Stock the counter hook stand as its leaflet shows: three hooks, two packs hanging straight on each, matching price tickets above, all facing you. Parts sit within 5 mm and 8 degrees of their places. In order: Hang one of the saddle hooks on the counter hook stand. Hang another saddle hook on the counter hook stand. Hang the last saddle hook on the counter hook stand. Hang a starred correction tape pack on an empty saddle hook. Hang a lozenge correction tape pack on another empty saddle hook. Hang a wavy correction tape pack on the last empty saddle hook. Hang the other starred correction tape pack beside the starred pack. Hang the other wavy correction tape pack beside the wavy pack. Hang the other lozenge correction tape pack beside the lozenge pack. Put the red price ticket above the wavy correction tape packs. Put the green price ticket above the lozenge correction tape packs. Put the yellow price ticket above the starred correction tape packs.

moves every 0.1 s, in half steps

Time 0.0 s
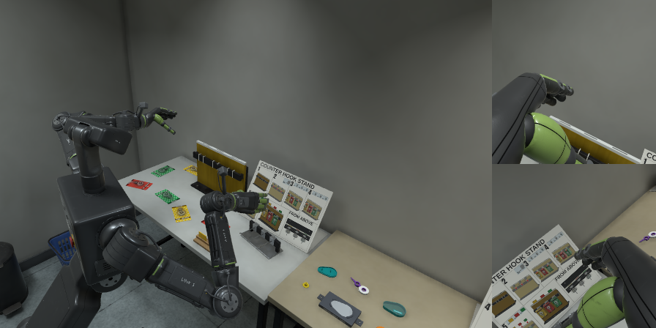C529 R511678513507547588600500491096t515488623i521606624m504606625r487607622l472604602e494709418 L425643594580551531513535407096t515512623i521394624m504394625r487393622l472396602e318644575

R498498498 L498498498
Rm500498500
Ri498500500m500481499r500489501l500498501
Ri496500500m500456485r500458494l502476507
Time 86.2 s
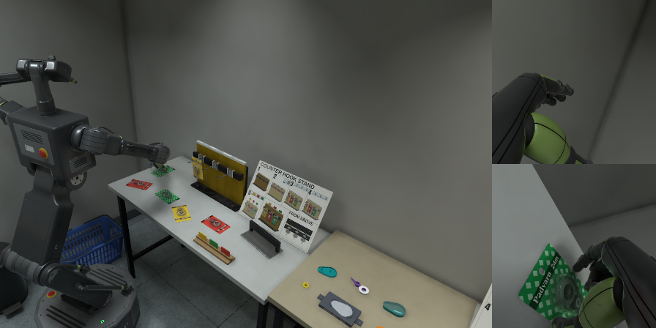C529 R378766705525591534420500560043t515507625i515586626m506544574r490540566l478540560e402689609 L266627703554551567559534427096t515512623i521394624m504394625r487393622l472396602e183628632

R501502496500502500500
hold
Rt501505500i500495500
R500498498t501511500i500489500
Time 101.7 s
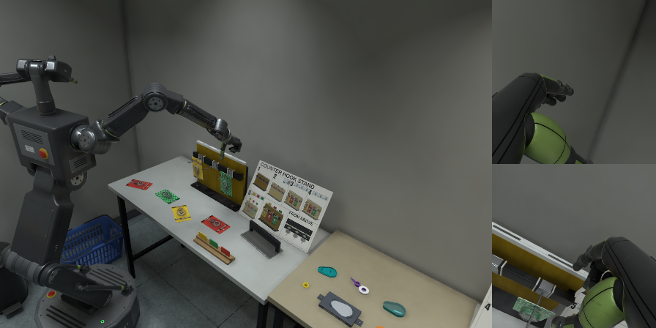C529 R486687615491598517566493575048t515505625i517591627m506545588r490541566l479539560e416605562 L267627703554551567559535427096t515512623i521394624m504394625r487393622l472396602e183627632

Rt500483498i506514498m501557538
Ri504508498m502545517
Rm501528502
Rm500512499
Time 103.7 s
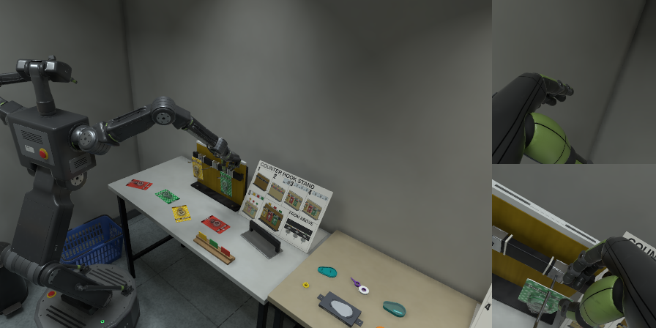C529 R486708614491598517566492575017t515530625i524562626m506562626r490541566l479539560e423617560 L267627703554551567559535427096t515512623i521394624m504394625r487393622l472396602e183628632

Rt500501499m500499499
Rt500504498i500496499m500496499r500500499l500500499
Rt500502500i500499500m500499500r500499500l500501500
Rl501500500
Rl500500501
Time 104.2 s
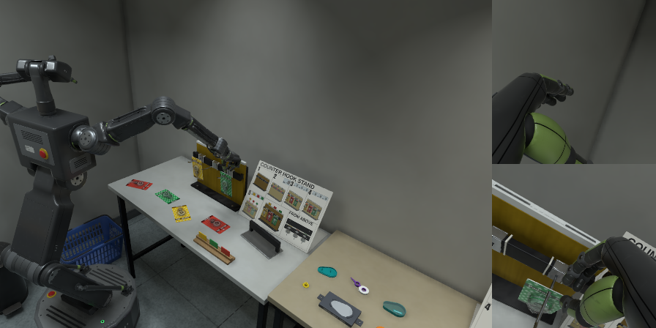C529 R486708614491598517566492575012t515533625i524560626m506560625r490540566l479539560e423617560 L267627703554551567559535427096t515512623i521394624m504394625r487393622l472396602e184627632

hold
Rm500501500
hold
R498500498
R500510498500500498500
R503522496
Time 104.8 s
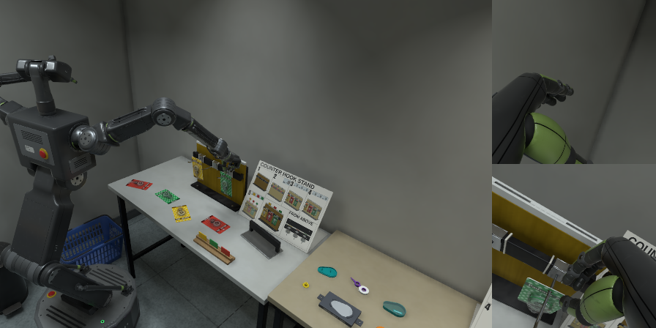C529 R486710614492598518566492575012t515533625i524560626m506561626r490540566l478539560e424618559 L267627703554551567559535427096t515512623i521394624m504394625r487393622l472396602e184627632

R505524495500500498500
R505522497
R502522498502500498500
R498518500
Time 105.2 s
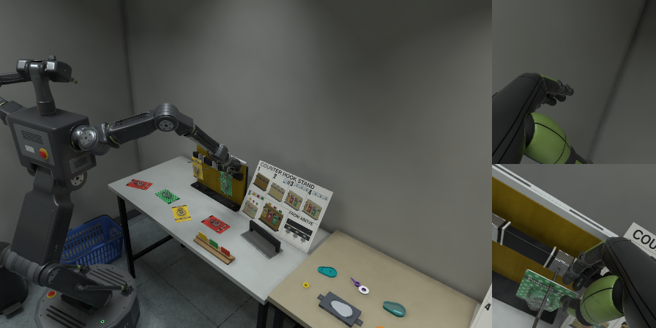C529 R487716614493598518565491575012t515533625i524560626m506561626r490540566l478539560e426623558 L267627703554551567559535427096t515512623i521394624m504394625r487393622l472396602e184628632

R498508500
R498500500
hold
Rt500506500i500494500m500495500
hold
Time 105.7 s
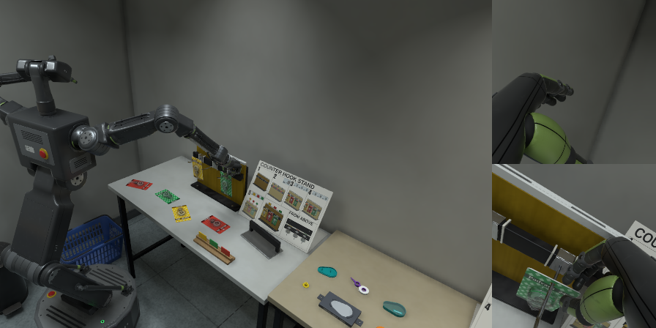C529 R487717614493598518565491575011t515534625i524559626m506560626r490540566l478539560e427624557 L267627703554551567559535427096t515512623i521394624m504394625r487393622l472396602e183628632

Rt500506500i500493500m500495500
Rt500506500i500494500m500494500
Ri500497500m500495500
Rt500505498i499496498m500498499l500500499
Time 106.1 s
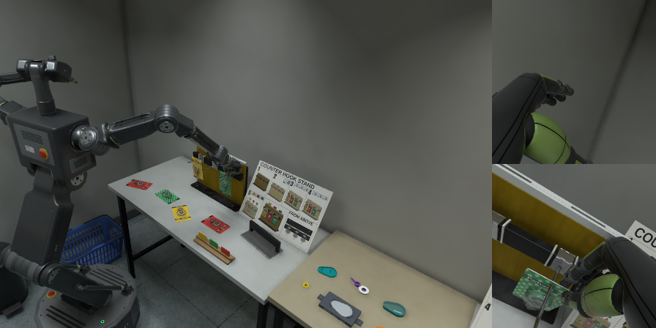C529 R487717614493598518565491575000t515539626i524553627m506554626r490540566l478539560e427624557 L267627703554551567559535427096t515512623i521394624m504394625r487393622l472396602e184627632

Rt501512495i498494497m500497497r500500498l501500498
Rt502518492i497492496m500494495r500500497l501500497
Rt502518493i498492497r500500497
Ri498491496m499492496r500500497l501500497
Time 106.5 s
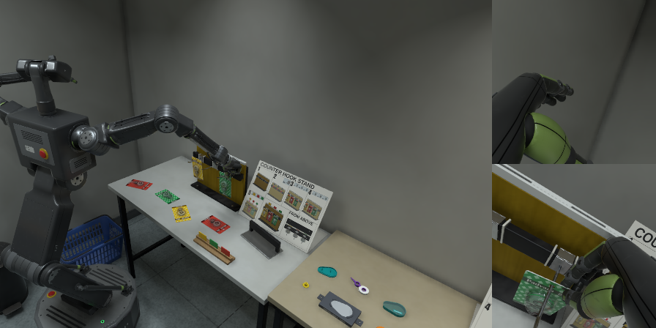C529 R487717614493598518565491575000t515542624i523553626m507554625r490540564l479539557e427624557 L267627703554551567559535427096t515512623i521394624m504394625r487393622l472396602e184627632

R498494500500502498500r500500497
R500494502501506494500r500500497l501500498
R501496504503510492500r500500497l500500498
R501498504503510492500t502513496i498493498m500494498
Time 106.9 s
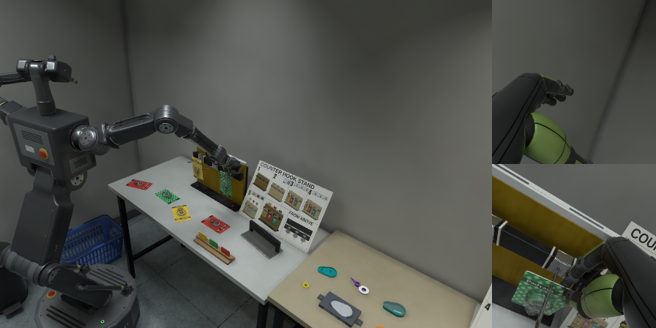C529 R488717615497598519568488572000t515542624i524552625m506554625r491539561l479539555e427624555 L267627703554551567559535427096t515512623i521394624m504394625r487393622l472396602e184627632

Rt501504498i499498499m500498499r500500501l500500501
Rt500499500i500501500m500501500
Rt500497500i500503500m500503500
Rt500495500i500505500m500505500
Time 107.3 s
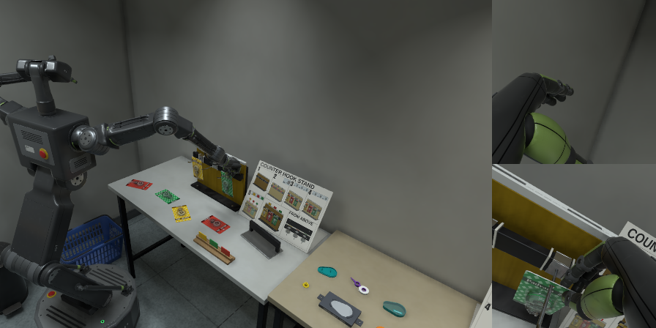C529 R488717615499598520570486570000t515539624i524554626m506555625r491539562l479539556e427625553 L267627703554551567559535427096t515512623i521394624m504394625r487393622l472396602e184627632

Rt500494500i500507500m500507500r500500502l500500502
Ri500505500m500503500
Rr500500502l500500503
R498494498r500500502
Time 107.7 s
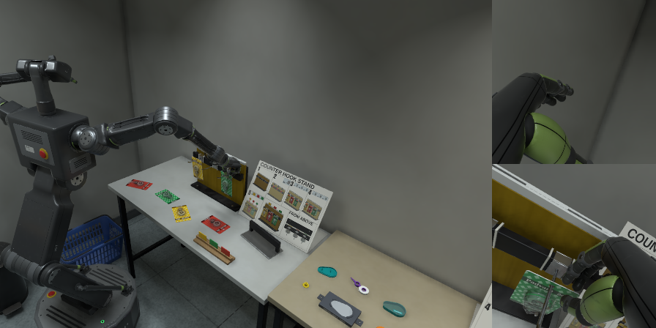C529 R488717615499598520570486570011t515534624i524560626m506560625r491539564l479539558e427625553 L267627703554551567559535427096t515512623i521394624m504394625r487393622l472396602e183627632

R496482497l500500502
R494466497
R495454495r499501501
R495450495
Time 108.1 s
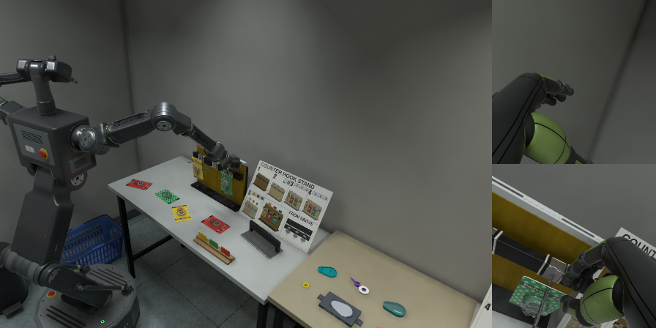C529 R488711615499598520570486570012t515534624i524560626m506560625r490539565l479539559e425620554 L267627703554551567559535427096t515512623i521394624m504394625r487393622l472396602e184627632

R497466495
R498488498500502500500
hold
hold
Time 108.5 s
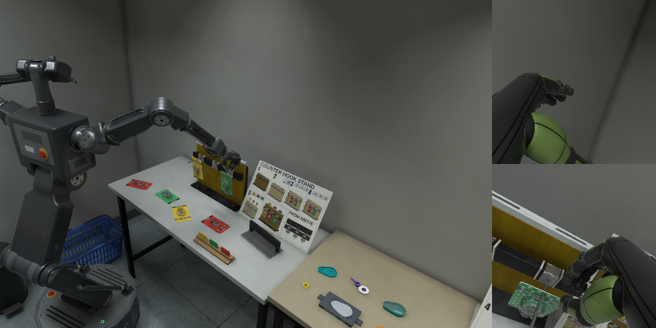C529 R487707614500598520570486570012t515534624i524560626m506560625r490540566l479539560e423616554 L267627703554551567559535427096t515512623i521394624m504394625r487393622l472396602e184627632

hold
Li499500500m500507500r500502500
Li497500500m500533494r500520501l501508504
Li495500500m501556473r501552487l503537506
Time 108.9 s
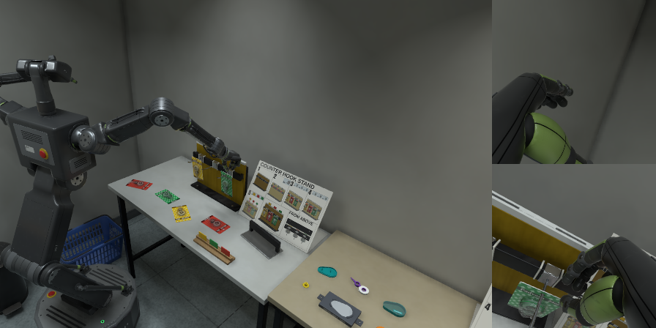C529 R488707614500598520570486570012t515534624i524560626m506560625r490540566l479539560e423616554 L267627703554551567559535427093t515512623i519394624m504415623r487405623l472400605e184627632

Li495500500m502552456r502563458l507561486
Lm502529460r502544447l507555457
Lm501509477r502516459l505528452
Lm501503492r501502485l501504471
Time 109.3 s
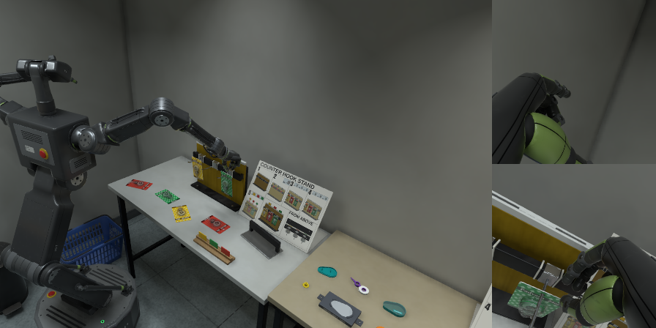C529 R488707614500598520570486570012t515534624i524560626m506560625r490540566l479539560e423616554 L267627703554551567559535427072t515512623i515395624m506456579r490460570l479462565e184627632

Lm500501494l500499491
Lm500500496r500500498l500500498
Lr500499497l500500498
Lr500499497
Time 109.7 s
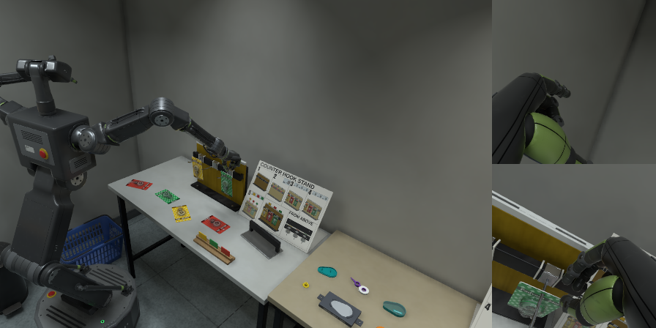C529 R488707614500598520570486570012t515534624i524560626m506560625r490540566l479539560e423616554 L267627703554551567559535427072t515512623i515395624m506457574r490460567l479461560e184627632

R494488501502498498500 L498508502500504502500t500491502i500515502
R487468506503496496500 L501530508501510506500t500488502i500517502
R471452518505494493500 L502554514503516510500t500488501i500515501
R444448543508492489500 L500574526504520517500t500489500i500504500
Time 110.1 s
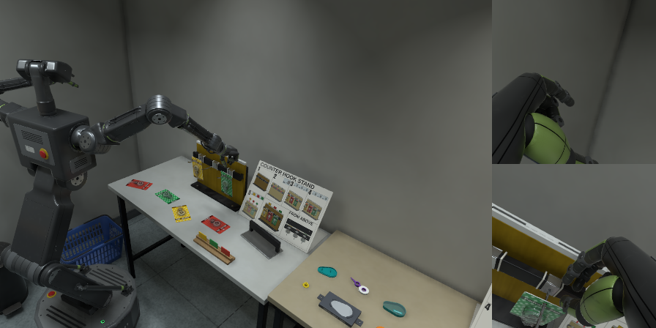C529 R484700618503597523567481572012t515534624i524560626m506560625r490540566l479539560e421613551 L268636705556554563549539422051t515500625i515412626m506457574r490460567l479461559e182638636

R417454559510490485500 L503588535501522524500t500495500i500501500
R401462563510490483500 L509596536498520528500t500489501i501514500m500500498r500500498l500500499
R394468554510490485500 L514594528498518530500t500499500i500501500m500499500r500500499l500500501
R391470546510490485500 L520580517498514528500t501484499i501514499m500500498r500500498l500500499
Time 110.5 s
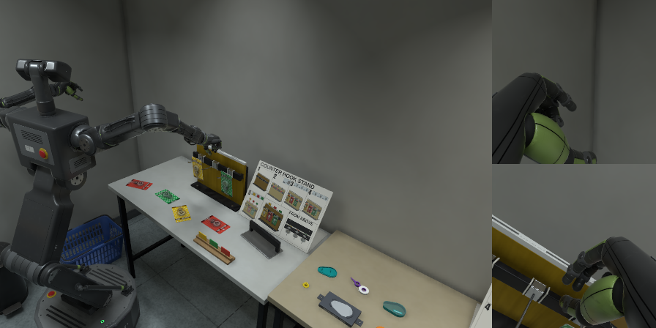C529 R462692631512594531559468574012t515534624i524560626m506560625r490540566l479539560e420616537 L270658712552567553528546415040t515492625i516418626m506456574r490460565l479461559e184663641

R390470539510492483500 L521568509496512526500t500501499i500494500m500500501r500500501l500500501e507498509
R386470535510492485500 L522562505496510526500
R386468533510494487500 L526568502494510527500i499492500
R388466533508494485500 L537582497493510533500
